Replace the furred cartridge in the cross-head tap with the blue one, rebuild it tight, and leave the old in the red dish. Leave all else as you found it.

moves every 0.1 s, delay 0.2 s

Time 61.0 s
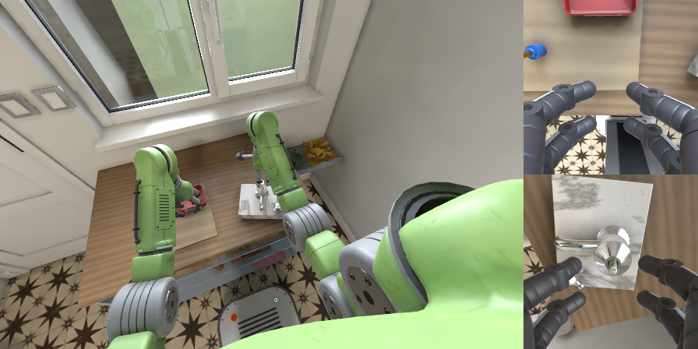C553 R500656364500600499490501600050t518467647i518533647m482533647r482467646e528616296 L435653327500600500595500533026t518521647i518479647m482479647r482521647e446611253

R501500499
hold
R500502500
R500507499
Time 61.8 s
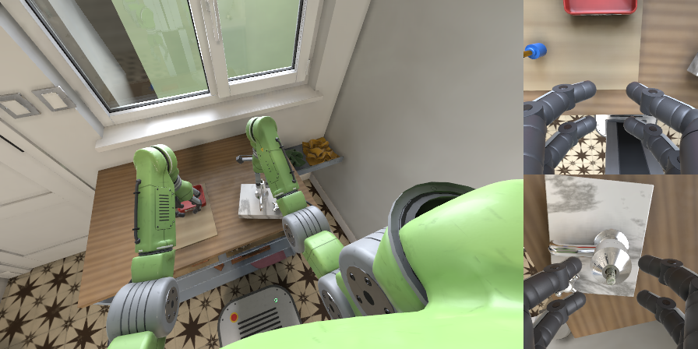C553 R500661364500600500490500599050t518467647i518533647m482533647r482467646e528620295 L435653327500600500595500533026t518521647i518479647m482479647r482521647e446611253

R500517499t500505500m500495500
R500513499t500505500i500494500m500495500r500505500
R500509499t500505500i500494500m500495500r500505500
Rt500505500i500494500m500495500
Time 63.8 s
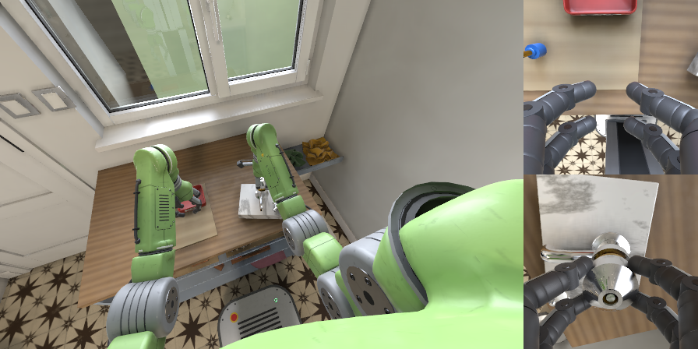C553 R500663364500600500490500599030t519477646i518523646m482523646r482476646e528621295 L435653327500600500595500533026t518521647i518479647m482479647r482521647e446611253

R482481482t500511497i500482494m500484495r500516495
R474495474e494497488
R470511470e494506483
R473527472r500517495
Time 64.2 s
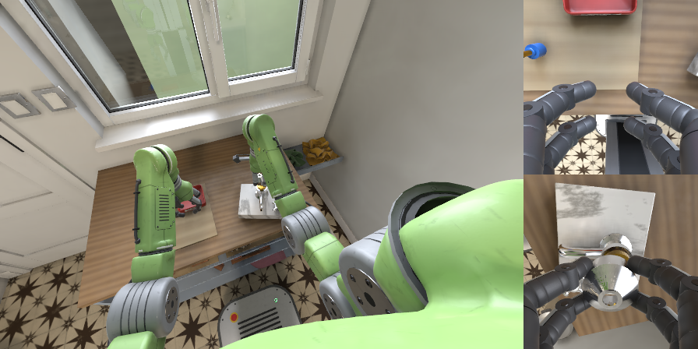C553 R495654359500600501490499600029t519477646i518523646m482523646r482476646e527617292 L435653327500600500595500533026t518521647i518479647m482479647r482521647e446611253

R478537477
R484543484
R490546489
R495540494
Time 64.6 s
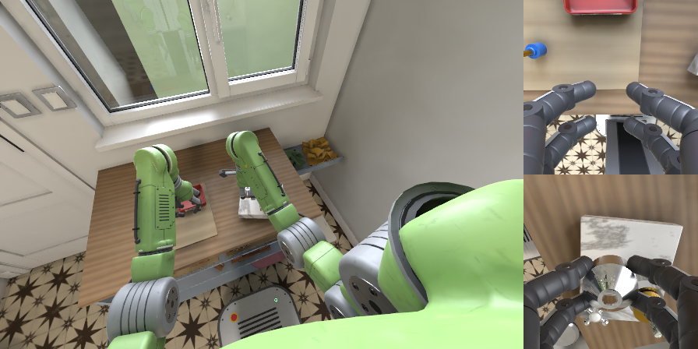C553 R484669348501600500490500599029t519477646i518523646m482523646r482476646e525626286 L435653327500600500595500533026t518521647i518479647m482479647r482521647e446611253

R498533497
R500523499
R501515499
R501509499
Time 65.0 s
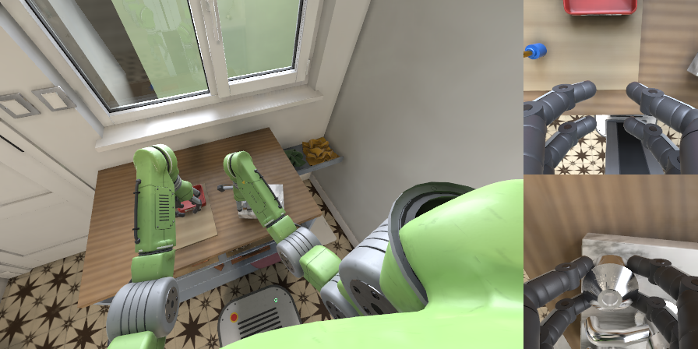C553 R482683346501600500490500599029t519477646i518523646m482523646r482476646e526633284 L435653327500600500595500533026t518521647i518479647m482479647r482521647e446611253

R501506499
R500503500
hold
R501500499
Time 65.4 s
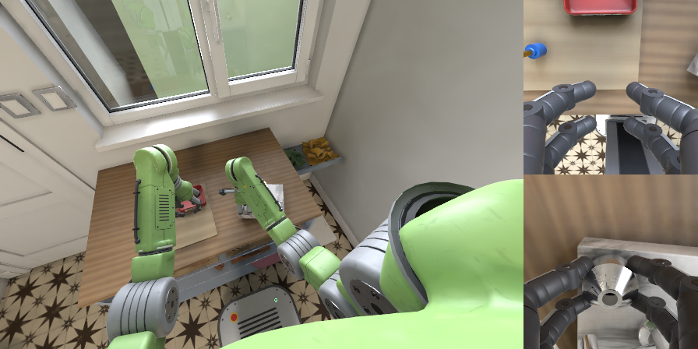C553 R482686347500600500490500599029t519477646i518523646m482523646r482476646e526634284 L435653327500600500595500533026t518521647i518479647m482479647r482521647e446611253

hold
Rt499508497i500487496m500488496r500513496
Rt500503499i500496499m500496499r500504499
R501499499t500499500i500501500m500501500r500499500
Rt500499500i500501500m500501500r500499500
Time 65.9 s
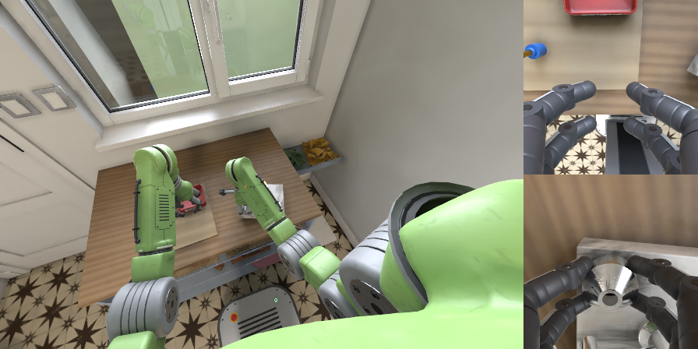C553 R482686347500600500490500600032t519476646i518524647m482524646r482474646e526634284 L435653327500600500595500533026t518521647i518479647m482479647r482521647e446611253

Rt500498500i500501500m500502500r500498500
Rt500498500i500502500m500502500r500498500
Rt500494500i500506500m500506500r500494500
Rt500492500i500509500m500508500r500493500
R500498499i500507500m500506500r500495500
R500494499
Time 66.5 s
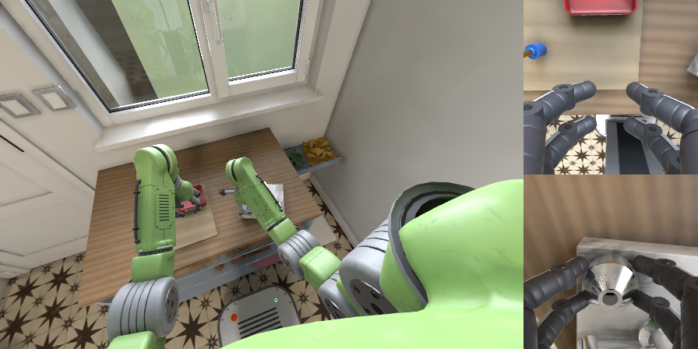C553 R482686347500600500490500599043t519470647i518529647m482530646r482469646e526634284 L435653327500600500595500533026t518521647i518479647m482479647r482521647e446611253

R500488499t499499500i500501500
R500480499
R501471500500502500500t500501500i500498500m500499500r500501500
R502460502500505500500t500505499i500493499m500493499r500507499
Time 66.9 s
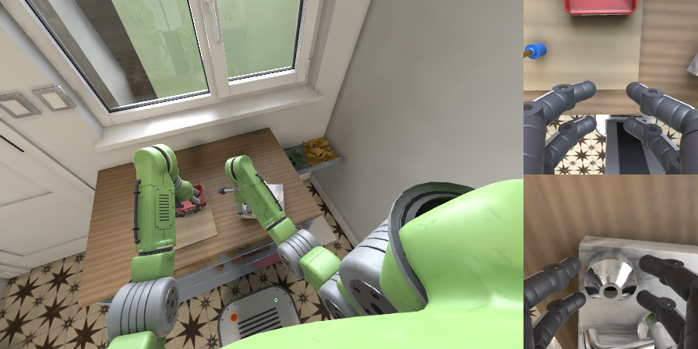C553 R482682347500600500490500600050t518467646i518533647m482533646r482467646e526633284 L435653327500600500595500533026t518521647i518479647m482479647r482521647e446611253

R506453505500508500500t500501500i500499500m500499500r500501500
R510450509499510500500t500505499i500493499m500493499r500507499
R517454515499510500500t500499501i500502501m500502501r500498501
R524462522500510500500
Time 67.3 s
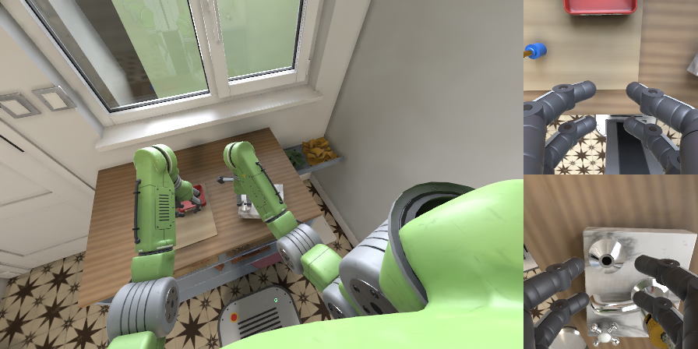C553 R485664349499600500500500600044t518470646i518529646m482529646r482471646e525625287 L435653327500600500595500533026t518521647i518479647m482479647r482521647e446611253

R530475527500510499500
R532490529500510499500e506482517 Le500501501
R527502525500509499500
R517509515500509500500
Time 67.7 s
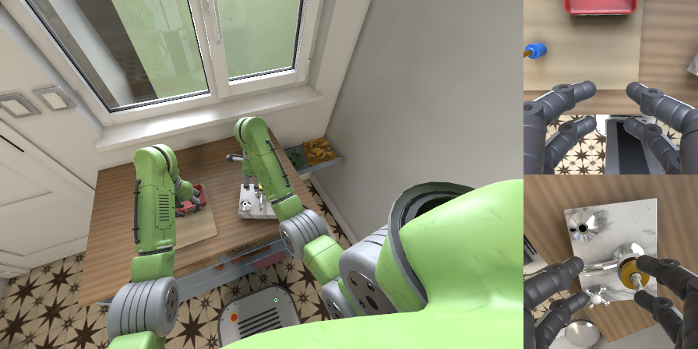C553 R496653360500600500514500599046t518469647i518531647m482531647r482469647e527617294 L435653327500600500595500533026t518521647i518479647m482479647r482521647e446611253

R508509506500508500500
hold
hold
R500500498501500500500
